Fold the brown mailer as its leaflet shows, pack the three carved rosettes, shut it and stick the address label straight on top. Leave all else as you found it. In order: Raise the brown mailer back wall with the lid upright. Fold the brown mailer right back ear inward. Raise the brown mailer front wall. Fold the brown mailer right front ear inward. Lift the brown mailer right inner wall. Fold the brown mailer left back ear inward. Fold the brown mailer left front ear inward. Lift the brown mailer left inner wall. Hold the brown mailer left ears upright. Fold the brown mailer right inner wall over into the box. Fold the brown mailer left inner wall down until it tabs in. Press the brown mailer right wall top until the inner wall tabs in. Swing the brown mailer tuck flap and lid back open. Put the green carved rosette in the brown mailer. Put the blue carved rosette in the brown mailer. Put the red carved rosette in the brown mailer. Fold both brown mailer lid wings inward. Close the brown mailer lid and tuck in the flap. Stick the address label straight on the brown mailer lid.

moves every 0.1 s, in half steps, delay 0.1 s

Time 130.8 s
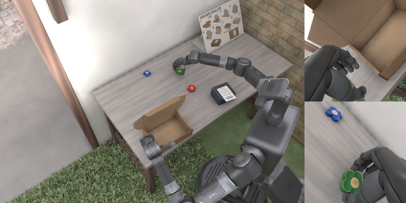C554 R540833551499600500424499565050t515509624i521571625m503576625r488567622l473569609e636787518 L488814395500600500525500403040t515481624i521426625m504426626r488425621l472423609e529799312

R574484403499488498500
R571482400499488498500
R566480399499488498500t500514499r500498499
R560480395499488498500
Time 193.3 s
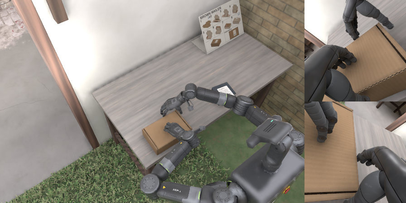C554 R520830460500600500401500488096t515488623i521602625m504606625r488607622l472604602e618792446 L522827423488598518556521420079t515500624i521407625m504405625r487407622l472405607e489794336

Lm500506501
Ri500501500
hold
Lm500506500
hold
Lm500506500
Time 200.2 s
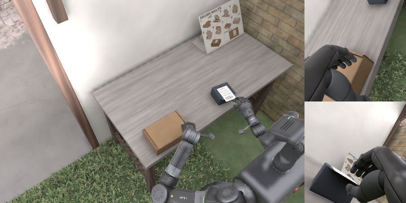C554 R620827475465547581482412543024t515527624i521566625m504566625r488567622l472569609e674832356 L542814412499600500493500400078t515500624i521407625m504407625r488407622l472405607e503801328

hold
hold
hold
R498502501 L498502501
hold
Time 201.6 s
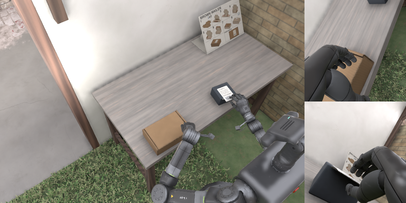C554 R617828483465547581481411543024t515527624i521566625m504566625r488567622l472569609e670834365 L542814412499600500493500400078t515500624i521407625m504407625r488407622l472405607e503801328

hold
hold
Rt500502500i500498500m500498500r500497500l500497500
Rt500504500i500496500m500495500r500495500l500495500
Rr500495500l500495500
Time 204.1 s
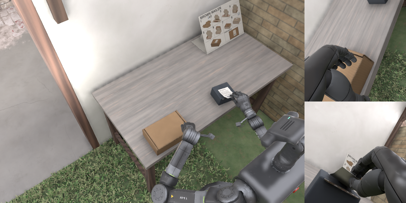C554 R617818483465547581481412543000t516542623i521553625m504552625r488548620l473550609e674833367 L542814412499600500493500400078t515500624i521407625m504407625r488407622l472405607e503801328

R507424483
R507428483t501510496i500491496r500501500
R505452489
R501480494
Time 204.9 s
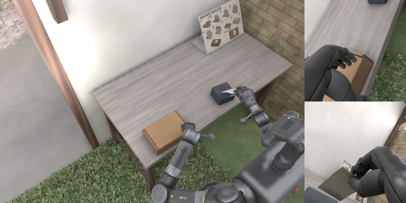C554 R618803480466547581481412543000t516542623i522552625m504552625r488549620l473550609e677833370 L542814412499600500492500400077t515500624i521407625m504407625r488407622l472406607e502800328

R398476450500496500500 L397476539502548499500t500488500i500513500m500512500r500511500l500512502
R400482449500494500500e422508477 L399482538502548499500t500489500i500512500m500512500r500511500l500511500
R401486448500494500500e434504480 L400488539500548500500t500489500i500510500m500511500r500512500l500510500
R401490448500494500500i499492497m500494496e446502487 L399492538500548500500t500491500i500505500m500505500r500505500l500503500
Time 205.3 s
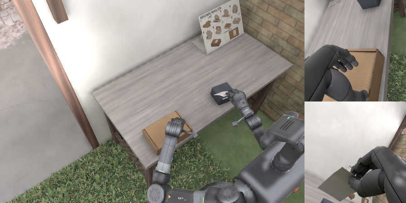C554 R599799470463547580480412542000t516542623i522552625m504552625r488549620l473550609e661835365 L523810419500600500461500408048t515486624i521423625m504422625r488421622l472421609e497791329

R400492449e452500495 L399498538500550500500t500498500i500504500m500504500r500505500l500503500
R401494450500494500500e457500499 L399502538501550502500t500498500
R409498455e465498503 L408508536501546502500t500494499i500504500m500503500
R417500456498494501500e470498509 L416512533501540502500t500499500i500501500m500501500
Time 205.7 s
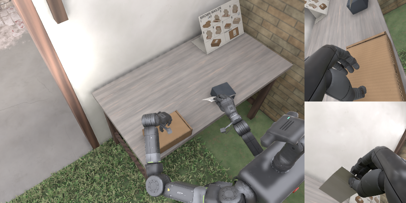C554 R579797460461547579479412542000t516542623i521553625m503551624r488549620l473550609e652835364 L503810427500600500432500426036t515480624i521428625m504428625r488427622l472425609e498783341

R417502456e472498515 L439512524501530502500t499500500i500499500
R410504453500494500500e471500525 L467506512501516502500m500499500
R404504451e471498538
R401506448500494500500e468498552
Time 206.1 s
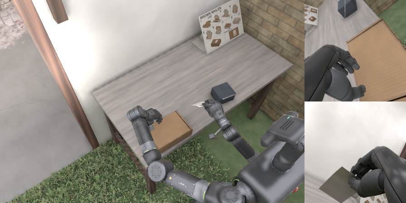C554 R561798450459547578478412541000t516542623i521553625m503551624r488549620l473550609e645834368 L492812431501600501421501439035t515478624i521428625m504428625r488428622l472425609e500777350

R401508448e465494562
R402514449500494500500e462490567
R404514451500494500500e456484569
R405520450498494501500e447480567
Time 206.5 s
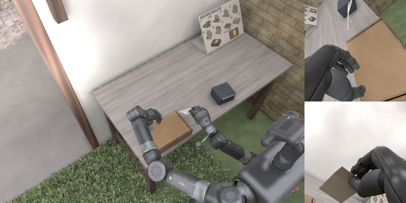C554 R541800440456547577477411540000t516542623i521553625m503551624r488549620l473550609e637832381 L492812431500600501421501439035t515478624i521428625m504428625r488428622l472425609e500777349

R404522448498494501500e439472566
R404526448500494500500e433464558
R425520460t501509497i499491496m501494497e444466542
R460512479e469480522
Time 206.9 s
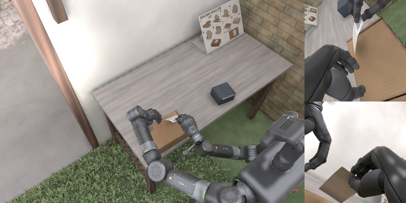C554 R522805430454546576476411539000t516542623i521553625m503551624r488549620l473550609e625826392 L492812431500600501421500439035t515478624i521428625m504428625r488428622l472425609e500777349

hold
hold
hold
hold
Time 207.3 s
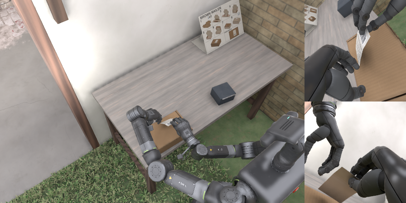C554 R519806428453547575475411540000t516541623i521552625m504551624r488549620l473550609e624825393 L492812431500600501421500439035t515478624i521428625m504428625r488428622l472425609e500777349

hold
R503498500
R504496499 L504496499
hold
hold
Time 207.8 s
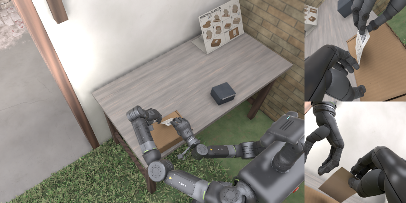C554 R519805428453547575475412540000t516541623i521552625m504551624r488549620l473550609e624825393 L492812431500600501421500439035t515478624i521428625m504428625r488428622l472425609e500777349

hold
R500510510500494500500e509498526
R497522517500488500500e518492549
R502530513500490500500e518490553
R507530500500494500500e515492538
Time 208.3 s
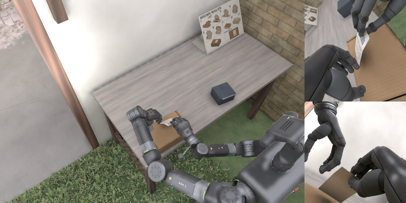C554 R518808430451547573474412539000t516541623i521552625m504551624r488549620l473550609e626825398 L492812431500600501421501439035t515478624i521428625m504428625r488428622l472425609e500777349

R511532487e514500517
R511532485e513506501
R512534482e511508492 L502498499
R511534485
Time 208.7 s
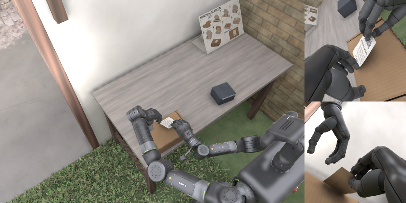C554 R520814429449547572473412538000t516541623i521552625m504551624r488549620l473550609e628824402 L492812431500600501421500439035t515478624i521428625m504428625r488428622l472425609e500777349

R511534487
R507532490
R505522494
hold
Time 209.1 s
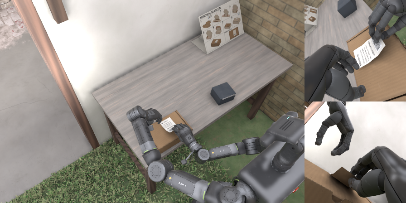C554 R522822426449547572473412538000t516541623i521552625m504551624r488549620l473550609e631826400 L492812431500600501421500439035t515478624i521428625m504428625r488428622l472425609e500777349

hold
hold
L529506513
L559514527
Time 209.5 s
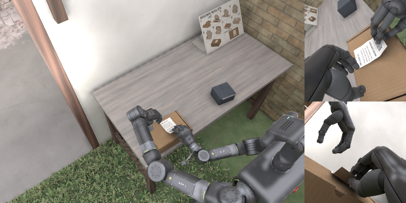C554 R522822426449547572473412538000t516541623i521552625m504551624r488549620l473550609e631826400 L492812431500600501421500439035t515478624i521428625m504428625r488428622l472425609e500778350

L578520537
L573520537
L563526529
L548534520
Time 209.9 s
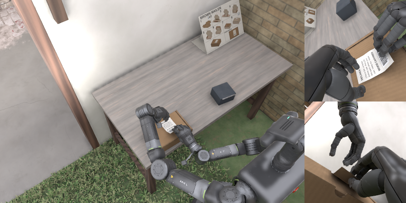C554 R522822426449547572473412538000t516541623i521552625m504551624r488549620l473550609e631826400 L506816438500600501421500439035t515478624i521428625m504428625r488428622l472425609e505782353

L530540511
L512538503
L502532499
Rt500507498i499494498 L500526497
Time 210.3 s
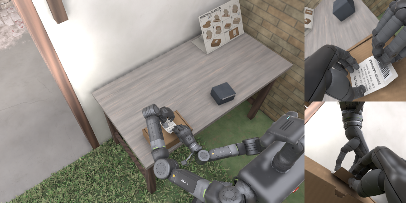C554 R522822426449547572473412538000t516541623i521552625m504551624r488549620l473550609e631826400 L511823440500600501421500439035t515478624i521428625m504428625r488428622l472425609e507786354

Rt500502499i500498499m500498499 L502516499
Rt500499500i500501500m500501500l500501500
Ri500502500m500501500r500502500l500502500
Rt500499500i500503500m500502500r500503500l500503500 Lt500499500
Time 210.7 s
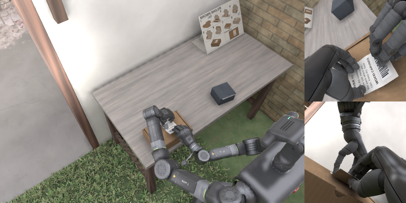C554 R522822426449547572473412538000t516540623i521553625m504552625r488549620l473550609e631826400 L511824440500600501421500439035t515479624i521428625m504428625r488428622l472425609e507786354

Rt500498500i500503500m500502500r500503500l500503500
Rt500493500i500507500m500507500r500508500l500505500
Rt499488500i500508500m500510500r500512501l500512500
Rt499487501i500507501l500510500 Lt500499501m500499501
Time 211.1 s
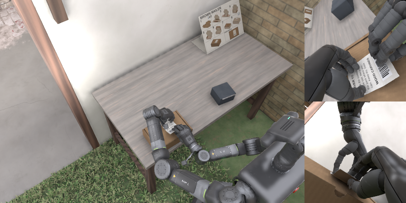C554 R522822426449547572473412538007t516535623i521558625m504557625r488556620l473555609e631826400 L511824440500600501421500439035t515479624i521428625m504429625r488428622l472425609e507786354

Rt498490501m500505501r499506501l500507500
Rt498492501r499503500l500505500
Ri500501500
Rt497493501r500501500
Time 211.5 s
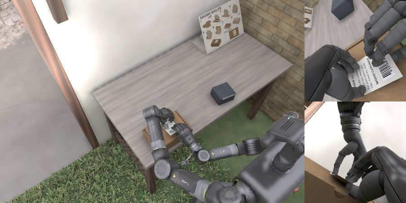C554 R522822426449546572473411538021t516528624i521564626m504564626r487564621l473566609e630826400 L511824440499600501421500439035t515478625i521428625m504429625r488428622l472425609e507786354

R500500500t497493501
hold
R503500500 Lt500499500
Rt498494501
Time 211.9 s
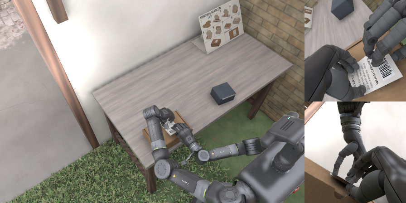C554 R521821426449546572473411538022t515527624i521564625m504564626r487565621l473567609e630826400 L511824440499600501421500439035t515478625i521428625m504429625r488428622l472425609e507786354

hold
Rt497495501 Lt500499499
R503500498 Lm500498501
R507500493t497496501
R507502490 Lt500498500
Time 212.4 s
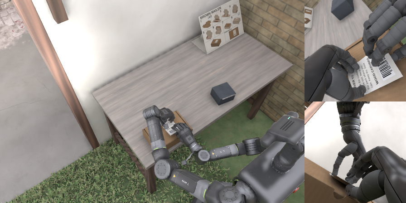C554 R522821425449547572473411538024t515526625i521564625m504564626r487565621l473567609e631826400 L512824440500600501421501439035t515479624i521428625m504429625r488428622l472425609e507786354

R508502487
R507500490t500497501
R507500490
R510500486t501498501 Lm499498501
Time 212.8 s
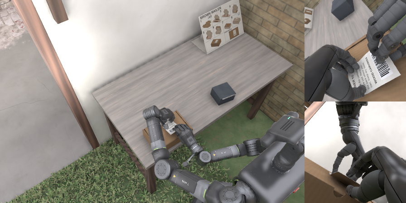C554 R523821423449547572473412538024t513525625i521564625m504564626r487565621l473567609e632827399 L512824440500600501421501439035t516478624i521428625m504428625r488428622l472425609e507786354

R513500481t501498500
R519498472t501499500 Lm499497501
R521496468t501499499 Li500501500
R514498475
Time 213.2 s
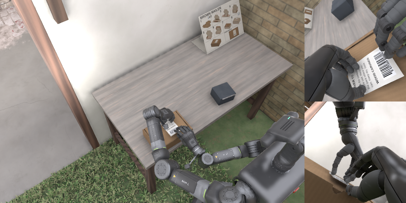C554 R526821418449547572473412538023t514526625i521564625m504564626r487565621l473567609e634829396 L512824440500600501421501439035t515478624i521428625m504428625r488428622l472425609e507786354

R506498488t501499500
Rt501499500 Lt498498500
Lt498498501
Lt497499501
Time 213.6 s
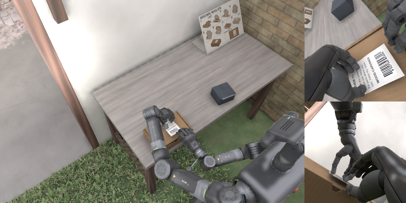C554 R528821417449547572473411538022t514527624i521564625m504564626r487565621l473567609e635829396 L512824440500600501421501439035t517478624i521428625m504428625r488428622l472425609e507786354

hold
Lm500499501
Lt496500500i500499500
R500490500t501500500
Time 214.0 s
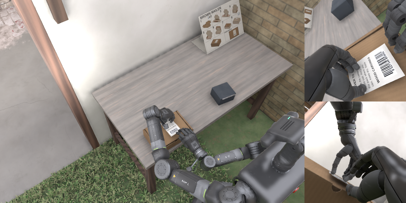C554 R528821417449546572473411538022t515527624i521564625m504564626r487565621l473567609e635829396 L512824440500600501421500439034t517477625i521429625m504427625r488428622l472425609e507786354

R500484500
R504480502t500502500 Lt495501499m501500501
R509480499t500503500
R509486499
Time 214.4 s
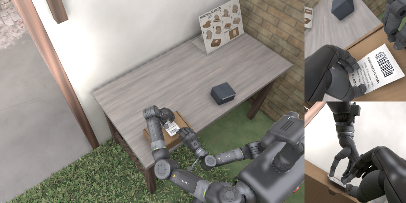C554 R529817416449547572473412538021t515528624i521564625m504564626r487565621l473567609e635829396 L512824440500600501421501439035t515478624i521428625m504428625r488428622l472425609e507786354

hold
hold
hold
hold
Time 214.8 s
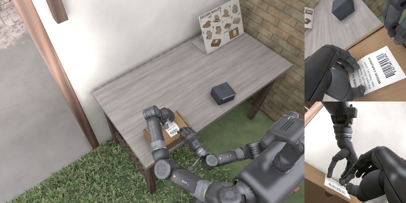C554 R529817416449547572473412538020t516529624i521564625m504564626r487565621l473567609e636829396 L512824440500600502421501439035t514478624i521428625m504428625r488428622l472425609e507787354

hold
R498500501
R497502502 Lt498501501
hold
hold
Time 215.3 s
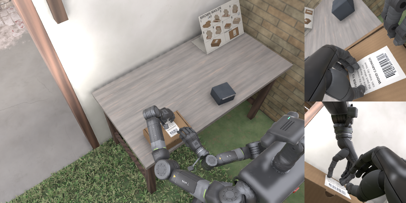C554 R529817416449547572473412538020t516529624i521564625m504564626r487565621l473567609e635829396 L512824440500600502421501439035t514478625i521428625m504428626r488428622l472425609e507786354

R500498500
hold
R517496503t499494500i500505500m500506500r500505500l500505500 L499508496m499500500
R546490509t499489500i500511500m500511500r500511500l500511500e540504518 L501490492
R570482516t500486500i500514500m500514500r500512500l500513500e563504526 L511478477t499502500
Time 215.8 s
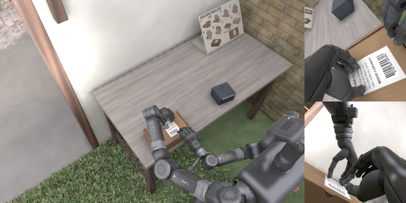C554 R531816416449547572473412538026t515526624i521567625m504567626r487568621l472570609e639830397 L512824440500600501421500439034t513477625i521428625m504428626r488428622l472425609e507787353

R580478516t500490500r500510500l500510500e570504526 L525476463t501501500
R582478515e574502521 L530490456t502500500m501500500
R581480514e573500519 L524512465
R564482511 L516522481
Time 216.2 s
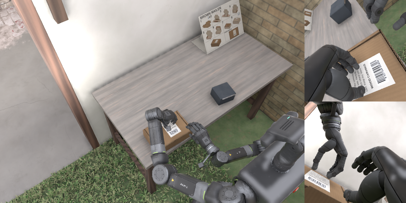C554 R546812419449547572472412538050t515515624i521579625m504579626r487580621l472582609e653830402 L516821433500600501421500439036t514479625i521428625m504428626r488428622l472425609e504790346

R535492507 L507528493
L502520499
hold
Lt500499499
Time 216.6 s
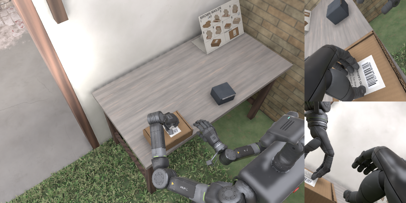C554 R553811421449547572473412538050t515514624i521579625m504579626r487580621l472582609e657830403 L517824432500600501421501439036t515479625i521428625m504428625r488428622l472425609e504792345

Lm499500500
L500504497
L501486494
L508474484t501496500i500502500m500501500
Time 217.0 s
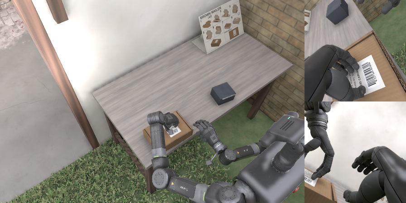C554 R552811421449547572473412538050t515514624i521579625m504579626r487580621l472582609e657830403 L517824431500600501421500439036t515479624i521428625m504428625r488428622l472425609e504792344

L521472468t501492499i500504499m501502499
R502498499 L525492463t500501500i500500501m501500500
L519514472i500498500m500499500e492510471
L510526486
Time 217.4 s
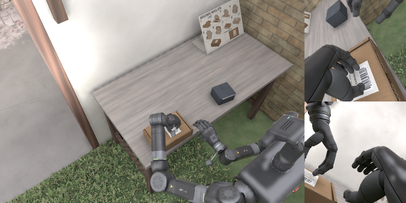C554 R552811421449547572473412538050t515514624i521579625m504579626r487580621l472582609e657830403 L521821426500600501421500439031t515475624i521429626m504429625r488428622l472425609e502793339

L505528494
L502520499
hold
Lt500500501
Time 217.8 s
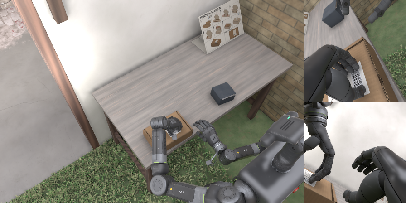C554 R552810421449547572473412538050t515514624i521579625m504579626r487580621l472582609e657830403 L522825425500600501421501439035t515479624i521428625m504428625r488428622l472425609e502794338

Li500500501m500500501
hold
L499510498
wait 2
L499486498
L499462498t500502500i500498499m500498500r500498500l500498500
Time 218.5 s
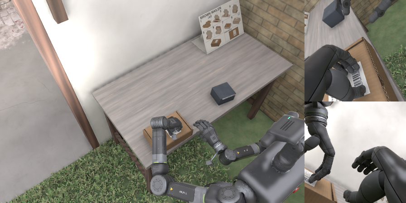C554 R552811421449547572473412538050t515514624i521579625m504579626r487580621l472582609e657830403 L522824424500600501421500439035t515478625i521428626m504428626r488428622l472425609e502794338

L494436495t500508500i500492500m500492500r500492500l500493500
L486430483t500512500i500488500m500488500r500488500l500488500
L471434467
L458444451
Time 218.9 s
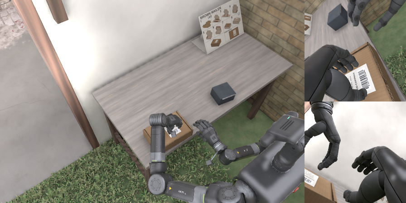C554 R552811421449547572473412538050t515514624i521579625m504579626r487580621l472582609e657830403 L520813422500600501421500439054t515487625i521419626m504419626r488418622l472415610e500790338

L451450442
L450452440
L448454441
L451456444
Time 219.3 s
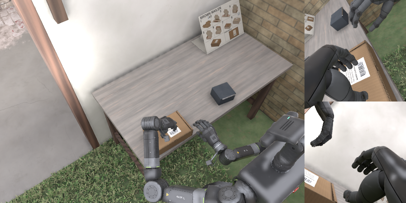C554 R552811421449547572473412538050t515514624i521579625m504579626r487580621l472582609e657830403 L509802410500600501421501439059t515490625i521416626m504416626r488415622l472413609e493785328

L468472462
L488488484
hold
hold
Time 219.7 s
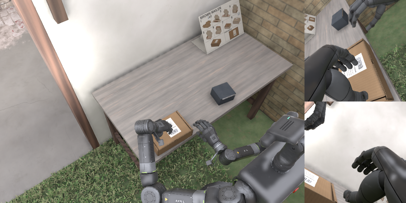C554 R552811421449547572473412538050t515514624i521579625m504579626r487580621l472582609e657830403 L504798405500600501421501439059t515491625i521416626m504416626r488415622l472413609e492783324

hold
hold
L500500500
hold
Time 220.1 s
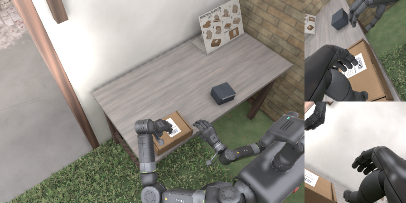C554 R552811421449547572473412538050t515514624i521579625m504579626r487580621l472582609e657830403 L504799405500600501421500439059t515491625i521416626m504416626r488415622l472413609e492783324

hold
L501500502
hold
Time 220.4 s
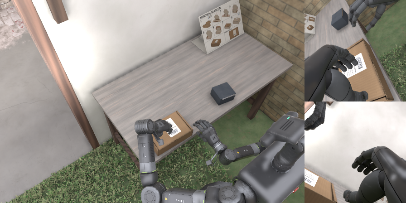C554 R552811421449547572473412538050t515514624i521579625m504579626r487580621l472582609e657830403 L504799405500600501421500439059t515491625i521416626m504416626r488415622l472413609e492783324

hold
hold
hold
hold
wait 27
done
